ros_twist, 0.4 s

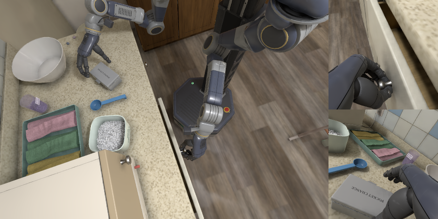R 467 -293 239, 20 27 -94, 97 6 22, 96, tips 15 -12 123, 21 106 124, 4 106 125, -13 107 122, -28 104 102. L 449 199 56, 42 -45 -79, -43 -87 26, 9, tips 20 -37 122, 21 -59 124, 4 -64 125, -12 -59 122, -28 -62 109. Camera 516 264 818, -18 -33 -93, -71 70 -11

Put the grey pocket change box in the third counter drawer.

right_twist: {linear: {x: 0.001, y: 0.000, z: -0.061}, angular: {x: 0.00, y: 0.00, z: 0.00}}
right_gripper: {position: 0.096}
right_thumb: {thumb_x: 0.000, thumb_y: 0.000, thumb_z: 0.000}
right_index: {index_x: 0.000, index_y: 0.000, index_z: 0.000}
right_middle: {middle_x: 0.000, middle_y: 0.000, middle_z: 0.000}
right_ring: {ring_x: 0.000, ring_y: 0.000, ring_z: 0.000}
right_little: {little_x: 0.000, little_y: 0.000, little_z: 0.000}
left_twist: {linear: {x: 0.000, y: 0.000, z: 0.000}, angular: {x: 0.00, y: 0.00, z: 0.00}}
left_gripper: {position: 0.000}
left_thumb: {thumb_x: 0.003, thumb_y: -0.007, thumb_z: -0.004}
left_index: {index_x: -0.001, index_y: 0.003, index_z: -0.001}
left_middle: {middle_x: 0.000, middle_y: 0.000, middle_z: 0.000}
left_ring: {ring_x: 0.000, ring_y: 0.000, ring_z: 0.000}
left_little: {little_x: 0.000, little_y: 0.003, little_z: 0.000}
